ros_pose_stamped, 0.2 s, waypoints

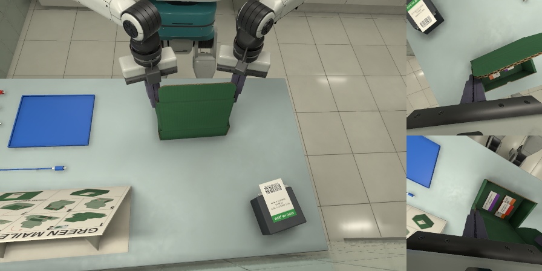R 543 -97 177, 11 1 -99, -31 95 -3, 2. L 531 138 177, 11 0 -99, -22 -97 -3, 2. Base. Camera 923 -36 781, -40 11 -91, 7 99 9
right_pose: {position: {x: 0.5434, y: -0.0968, z: 0.1774}, orientation: {x: -0.156, y: 0.986, z: -0.005, w: 0.053}}
right_gripper: {position: 0.0018}
left_pose: {position: {x: 0.5309, y: 0.1384, z: 0.1771}, orientation: {x: -0.992, y: 0.113, z: -0.053, w: 0.007}}
left_gripper: {position: 0.0018}
base: {forward: 0.0000, left: 0.0000, turn_left: 0.000}

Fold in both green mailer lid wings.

right_pose: {position: {x: 0.5385, y: -0.0908, z: 0.1734}, orientation: {x: -0.086, y: 0.994, z: 0.001, w: 0.074}}
right_gripper: {position: 0.0000}
left_pose: {position: {x: 0.5266, y: 0.1326, z: 0.1731}, orientation: {x: -0.996, y: 0.039, z: -0.074, w: 0.000}}
left_gripper: {position: 0.0002}
